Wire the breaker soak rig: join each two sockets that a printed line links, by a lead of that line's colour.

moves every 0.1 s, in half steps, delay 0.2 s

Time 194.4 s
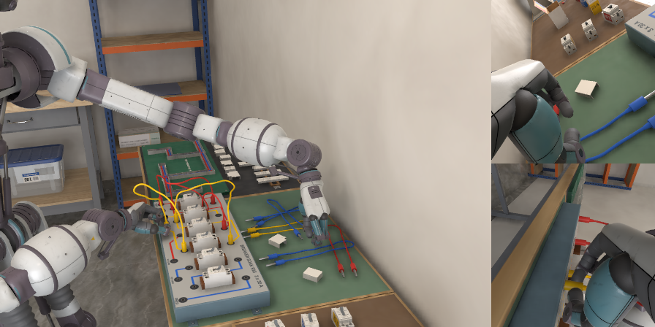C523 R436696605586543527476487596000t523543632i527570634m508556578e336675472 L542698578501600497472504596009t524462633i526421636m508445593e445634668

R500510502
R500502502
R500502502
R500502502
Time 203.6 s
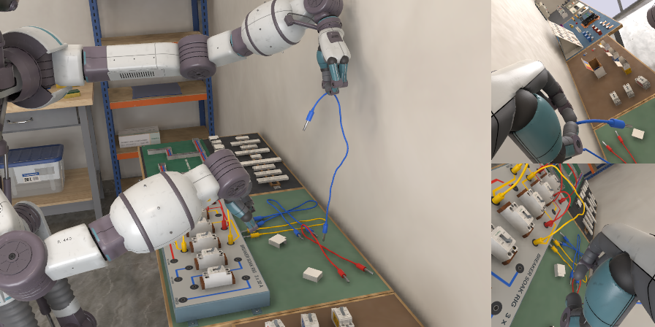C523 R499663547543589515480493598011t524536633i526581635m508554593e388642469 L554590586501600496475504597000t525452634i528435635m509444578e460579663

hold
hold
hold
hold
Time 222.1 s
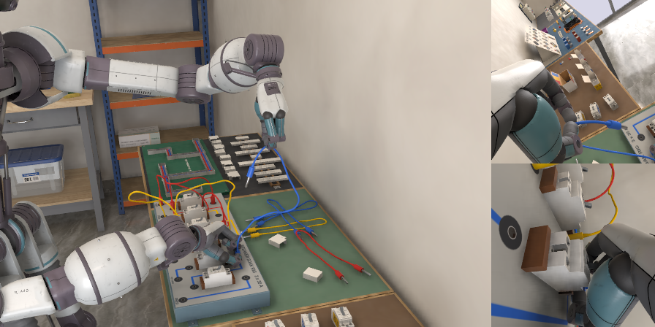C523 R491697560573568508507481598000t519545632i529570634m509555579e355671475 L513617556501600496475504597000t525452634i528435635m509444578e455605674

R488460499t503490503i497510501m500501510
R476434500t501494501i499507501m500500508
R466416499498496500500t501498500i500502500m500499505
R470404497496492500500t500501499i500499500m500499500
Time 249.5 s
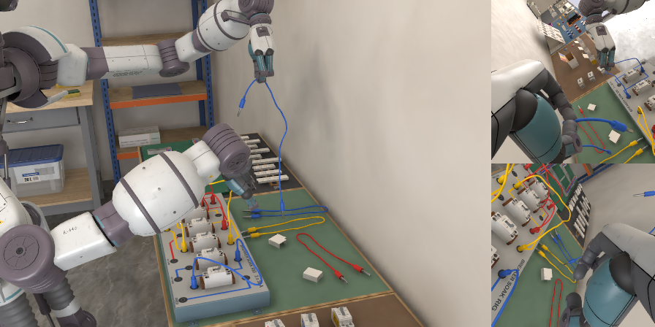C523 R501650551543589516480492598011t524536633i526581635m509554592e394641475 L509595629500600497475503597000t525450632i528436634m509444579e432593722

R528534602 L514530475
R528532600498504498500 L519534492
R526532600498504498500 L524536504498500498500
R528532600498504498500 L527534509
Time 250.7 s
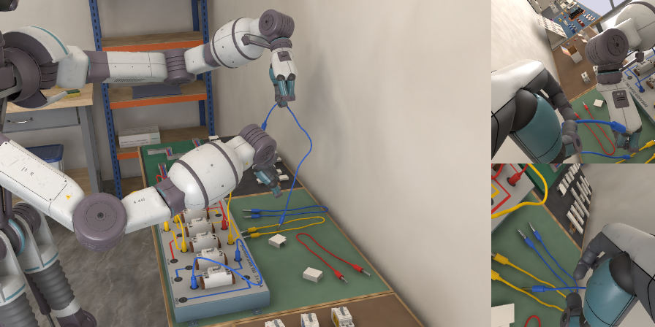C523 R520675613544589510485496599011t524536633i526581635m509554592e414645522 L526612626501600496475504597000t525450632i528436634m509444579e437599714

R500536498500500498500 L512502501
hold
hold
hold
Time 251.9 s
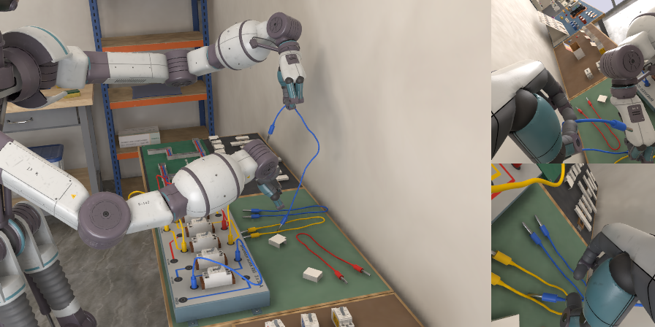C523 R521686616545589510485496599011t524536633i526581635m509554592e413648524 L530614628501600496475504597000t525450632i528436634m509444579e438600712

hold
L500500500
hold
R500500500
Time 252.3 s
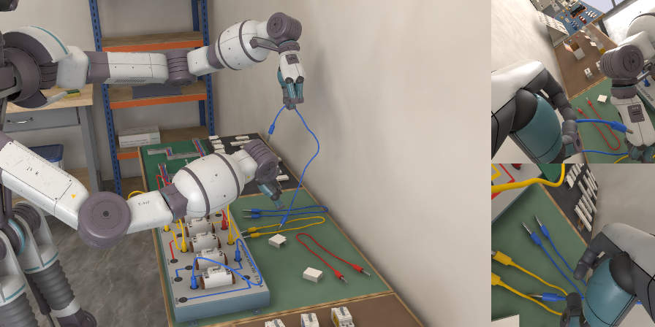C523 R521686616545589510485496599011t524536633i526581635m509554592e413648524 L530614628501600496475504597000t525450632i528436634m509444579e438600712

hold
hold
hold
hold
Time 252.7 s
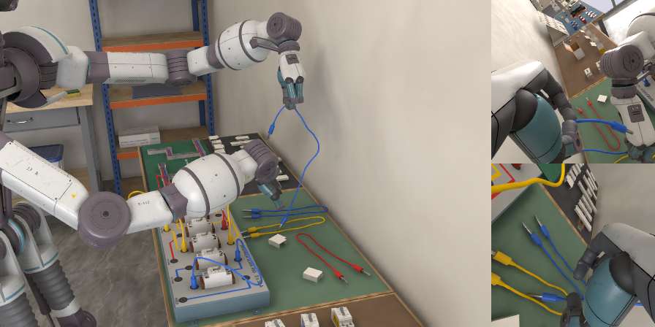C523 R521686616545589510485496599011t524536633i526581635m509554592e413648524 L530614628501600496475504597000t525450632i528436634m509444579e438600712

R500516502500498500500
R502534504502496500500
R504552504504492498500
R506558503504490496500
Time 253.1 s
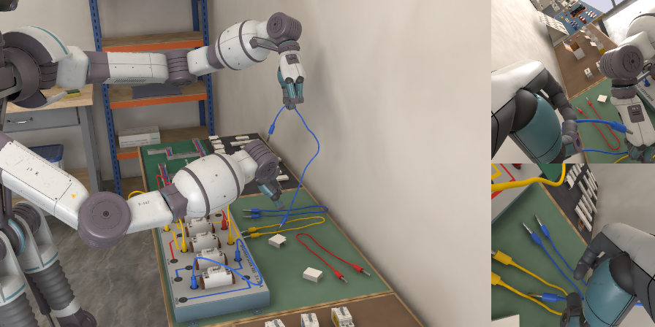C523 R521688617545589511484496599011t524536633i526581635m509554592e412649525 L530614628501600496475504597000t525450632i528436634m509444579e438600712

R515552507502492498500
R521542510502496498500e513488527
R523530510e518478520
R521520506e516480517
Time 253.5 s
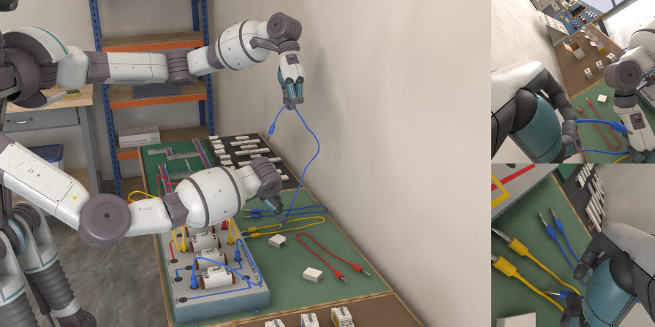C523 R524699618545588515478494597011t524536633i526581635m509554592e413649530 L530614628501600496475504597000t525450632i528436634m509444579e438599712

R512508503500500500500e511488511
R504502500
hold
hold
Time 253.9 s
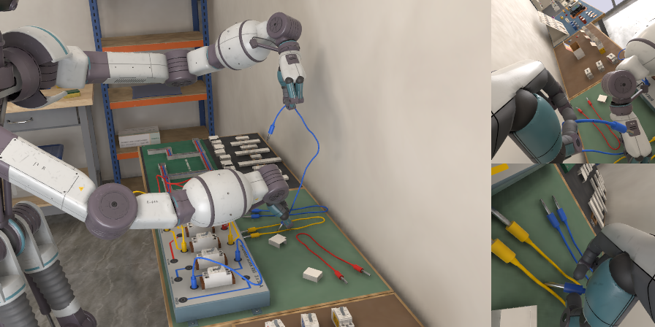C523 R528703619546588515478494597011t524536633i526581635m509554592e415646533 L530614628501600496475504597000t525450632i528436634m509444579e438600712

hold
hold
hold
hold
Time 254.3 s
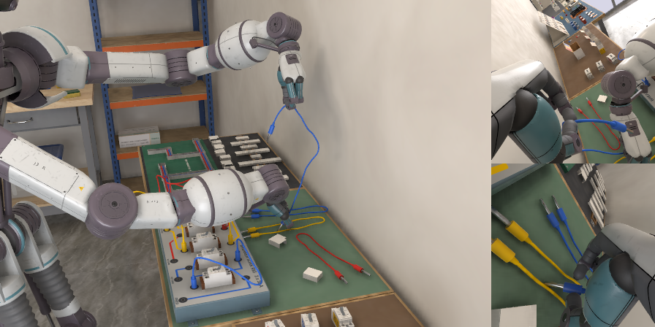C523 R528703619546587515478494597011t524536633i526581635m509554592e415646533 L530614628501600496475504597000t525450632i528436634m509444579e438600712

hold
hold
R502498496
R503498494t500503500i500496500e505490491
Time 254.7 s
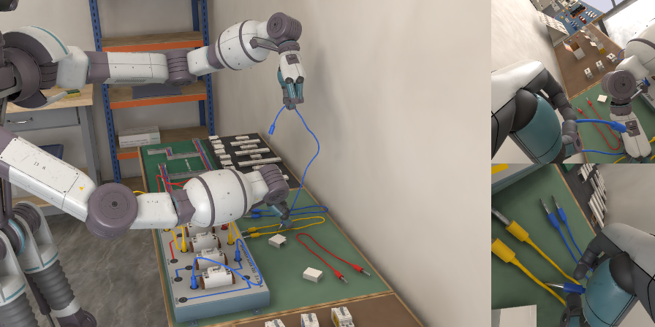C523 R528703619546588515478494597011t524536633i526581635m509554592e415646533 L530614628501600496475504597000t525450632i528436634m509444579e438600712

R503498494t500504500e505490491
Ri500496500e504496496
Ri500496500
Rt500502500i500496500
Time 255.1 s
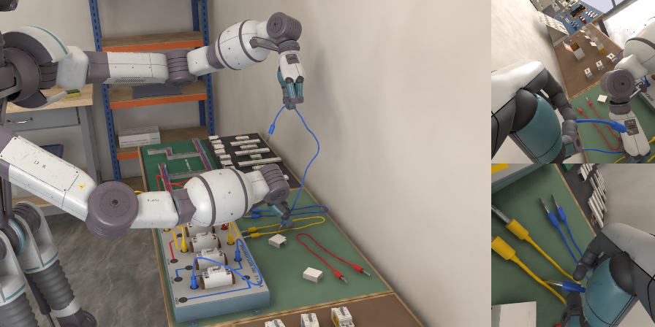C523 R528702618546587515478494597007t524539633i526578635m509554592e416645531 L530614628501600496475504597000t525450632i528436634m509444579e438599712

Rt500502500i501496500
Rt500503500i501496500
Rt500503500i500496500
R500502500t500503499i500497499
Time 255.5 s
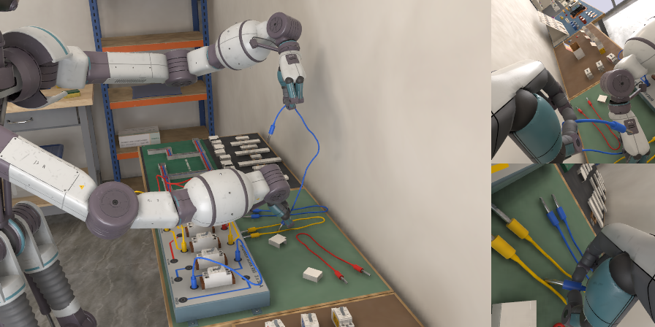C523 R528702618546587515478494597003t524541633i527574635m509554592e416645531 L530614628501600496475504597000t525450632i528436634m509444579e438600712

Rt502511494i502489494m500500497
Rt503519489i504482489m500499496
Rt503521488i504480488
Rt503521489i504480488m500500496
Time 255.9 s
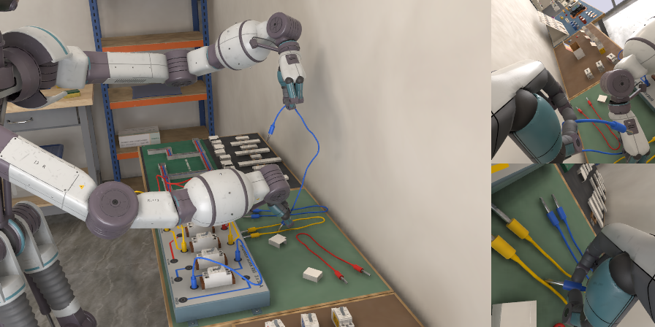C523 R528703618546588515478494597000t524543632i527571635m509554591e416645531 L530614628501600496475504597000t525450632i528436634m509444579e438600712

Rm500500496
Rm500500496
Rm500500496
hold
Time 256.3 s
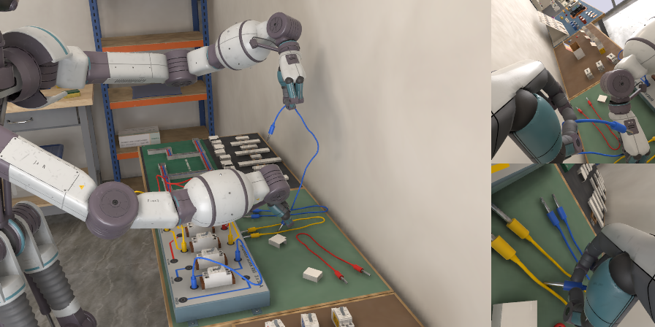C523 R528703618546588515478494597000t523544632i528571634m509554586e416645531 L530614628501600496475504597000t525450632i528436634m509444579e438600712

Rm500500496
R500498500
Rm500501497
hold
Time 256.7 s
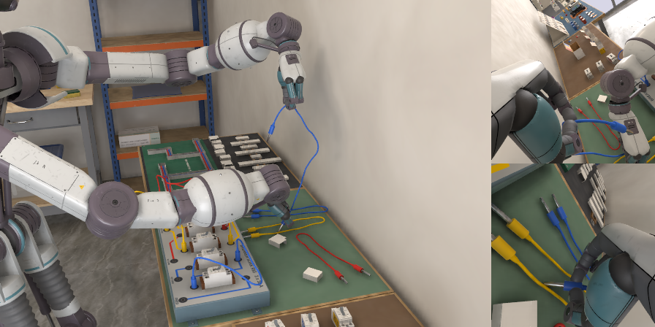C523 R528703618546588515478494597000t523544632i528570634m509554582e416645531 L530614628501600496475504597000t525450632i528436634m509444579e438600712

hold
R500472500t505521489m500501499e510480481 L500496500
R500442500e517466466 L502490498
R502412498e519460466 L500480496
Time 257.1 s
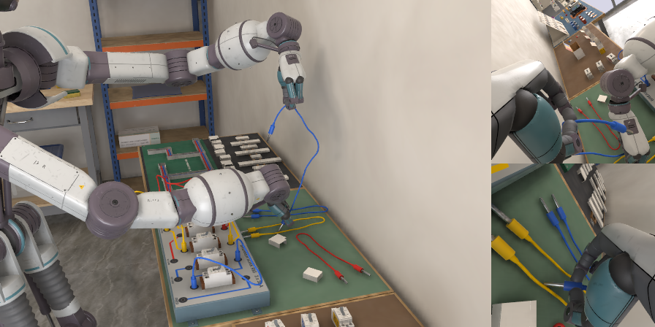C523 R528702618546588515478494597000t523544632i528570634m509555580e417644530 L530614628501600496475504597000t525450632i528436634m509444579e438600712

R500402498e517462472 L497474494
R502390500e520458474 L497460494
R502388502e520454478 L497444494
R500392498 L497430490
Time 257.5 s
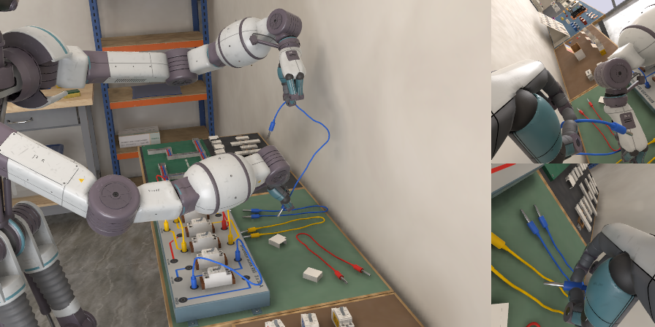C523 R528683618546587515478494597000t523544632i528570634m509556579e421635523 L530609627501600496475504597000t525450632i528436634m509444579e440597711

R495392494 L494418484
R487392487500500500500 L490410477
R478396476 L483408470e518454478
R468402465502500498500 L476412462e516454478
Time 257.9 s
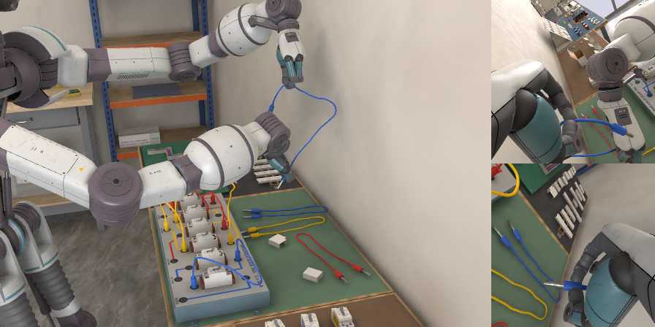C523 R527659617546588515478494597000t523544632i528570634m509556579e424626517 L529593625501600496475504597000t525450632i528436634m509444579e443590707

R457410456502500496500 L472418457e516460474
R449420449505500491500 L467432447e515468472
R442430441507500487500 L464446441e516474474
R433448432509502485500e451532410 L459466434e514486477
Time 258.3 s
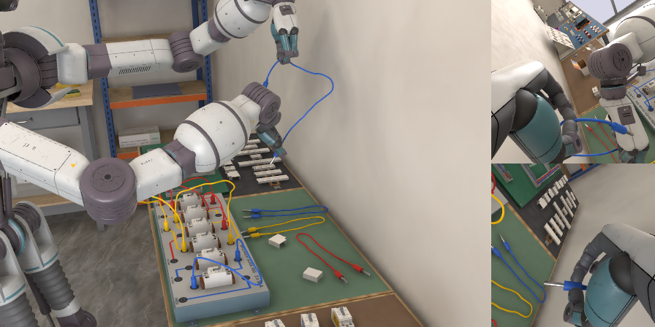C523 R519638609549586516478494597000t523544632i528570634m509556579e421621503 L524575616501600496475504597000t525450632i528436634m509444579e447581702

R428458427510502483500 L457482428e512494479
R424472425512500479500 L452500424
R422484423512500477500 L450516423
R418500422512502479500 L448528423
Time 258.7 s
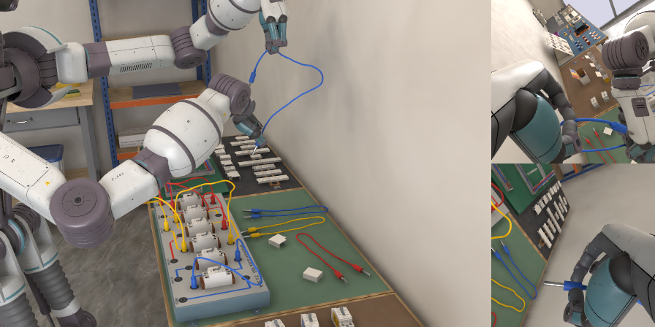C523 R504626595559578521479491597000t523544632i528570634m509556579e408628483 L515568601501600496475504597000t525450632i528436634m509444579e449579697

R420504422512502477500 L450526421
R420506422510500477500 L448522419
R420508422510500479500 L448518419e513502469
R420506422510500479500 L450516423e513498469
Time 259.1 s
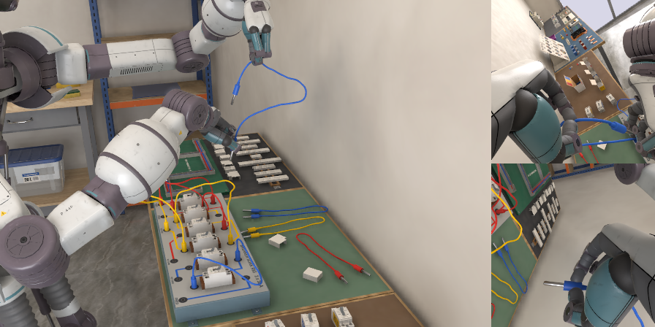C523 R487625579572564526478487597000t523544632i528570634m509556579e385638463 L503574584501600496475504597000t525450632i528436634m509444579e452583691

R418510422510500479500 L452520426
R420524426508500483500t506521489i503481489 L457534434500500502500
R429540431507502485500 L462544439
R448568447505500489500 L471558451
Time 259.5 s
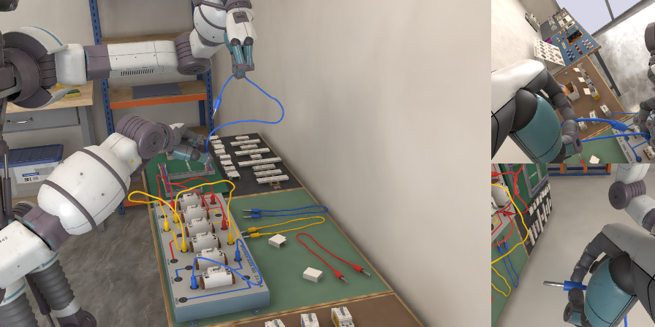C523 R469626563581550529476483596000t523544632i528570634m509556579e356641447 L492578567501600496475504597000t525450632i528436634m509444579e454584684

R466594465503500494500 L476572460
R484608485 L485586473
R496610496 L490588483e493542507
R500610500 L495584490
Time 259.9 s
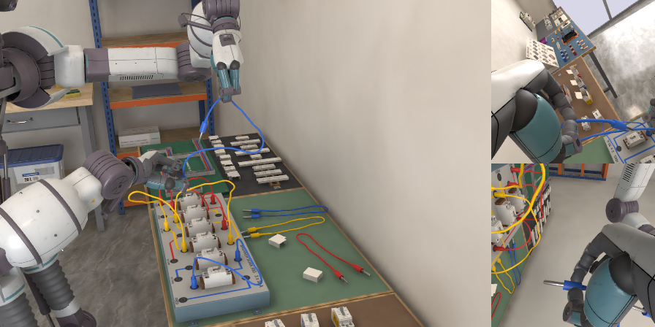C523 R459641553585544530475482595000t524544632i528571634m509556579e335644443 L486592557501600497475503597000t525450632i528436634m509444579e455592681

R498610502 L495576492
R498610502 L497564494
R498608500 L500548496
R498592500e480532524 L500534498
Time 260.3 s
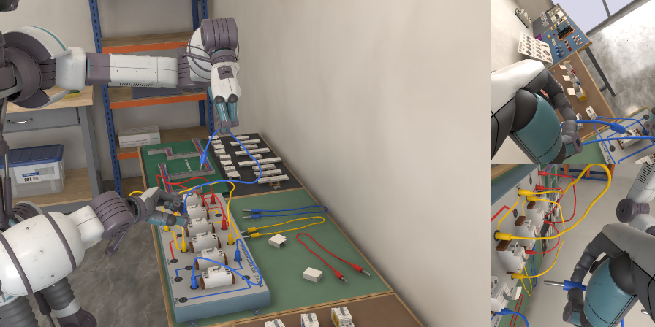C523 R459665553585544530475482595000t524544632i528571634m509556579e329653449 L485610554500600497475503597000t525450632i528436634m509444579e453601683

R498572500500500502500 L500526498
R500538500 L500514498
R498514500
R500500498
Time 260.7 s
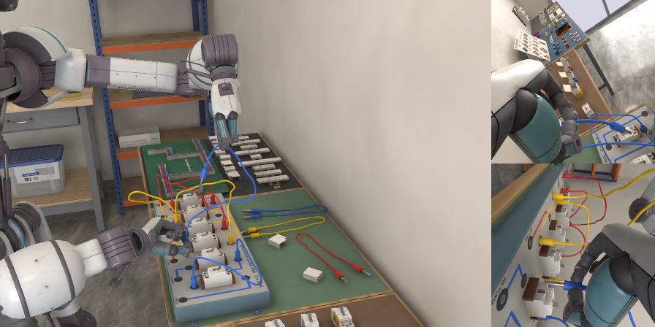C523 R458683553585544531475481595000t524544632i528571634m509556579e325660453 L485617554501600496475504597000t525450632i528436634m509444579e452604684

hold
hold
hold
hold
